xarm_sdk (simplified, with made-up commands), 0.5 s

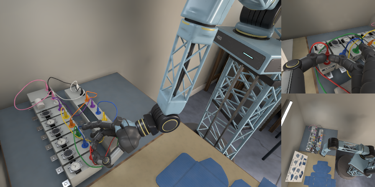R 803 319 91, 90 8 -43, 9 -100 0, 3, tips 0 -16 159, 30 94 176, 0 11 162, -30 93 176. Base. Camera 756 662 612, -22 -76 -61, -97 21 9
arm.set_servo_cartesian([803.1, 318.8, 91.0, -180.0, -64.8, 5.1])
arm.set_gripper_position(19)
arm.move_thumb(0.0, -16.0, 159.3)
arm.move_index(30.3, 93.6, 176.1)
arm.move_middle(0.0, 10.7, 161.6)
arm.move_ring(-30.3, 93.4, 176.3)
base.move(0.0, 0.0, 0.0)

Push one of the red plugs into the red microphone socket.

arm.set_servo_cartesian([802.8, 320.0, 86.0, -179.9, -64.8, 5.1])
arm.set_gripper_position(0)
arm.move_thumb(0.0, 0.0, 148.3)
arm.move_index(30.3, 94.0, 176.0)
arm.move_middle(0.0, -14.8, 144.1)
arm.move_ring(-30.3, 93.9, 176.1)
base.move(-0.1, 0.0, 0.0)
